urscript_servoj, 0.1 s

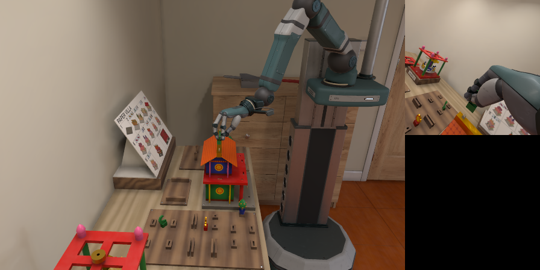R joints 56 44 115 -47 15, 430 -515 295, 42 -36 -83, 30 -81 50, 0, tips 11 45 123, 21 43 123, 5 57 126. Torso joints 789. Base. Camera 1395 -520 745, -91 -6 -42, -6 100 -1
servoj([0.9826, 0.7635, 2.0020, -0.8263, 0.2536])
rq_move(255)
set_thumb([0.011, 0.045, 0.123])
set_index([0.021, 0.043, 0.123])
set_middle([0.005, 0.057, 0.126])
set_torso([0.789])
set_base([0.000, 0.000, 0.0000])

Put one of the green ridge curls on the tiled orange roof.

servoj([0.9827, 0.7827, 1.9927, -0.8281, 0.2566])
set_thumb([0.015, 0.059, 0.117])
set_index([0.020, 0.037, 0.120])
set_middle([0.005, 0.045, 0.119])
